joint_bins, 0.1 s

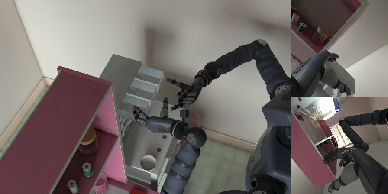R joints 64 64 -56 130 -59 10 34, 486 -66 538, 79 52 32, -45 85 -25, 72, tips 15 -12 123, 15 106 124, 6 44 75, -10 40 67, -21 39 60. L joints 64 21 -40 130 19 -95 132, 537 20 558, 57 -80 -21, -79 -60 11, 96, tips 15 12 123, 21 -106 124, 4 -106 125, -13 -107 122, -28 -104 102. Torso joints 739. Camera 251 729 1663, 23 -54 -81, -93 -37 -2

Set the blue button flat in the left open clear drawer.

130 126 119 128 148 105 146 191 128 128 128 128 128 128 128 128 128 128 128 128 128 128 128 128 128 128 128 128 128 128 255 128 128 128 128 128 128 128 128 128 128 128 128 128 128 128 128
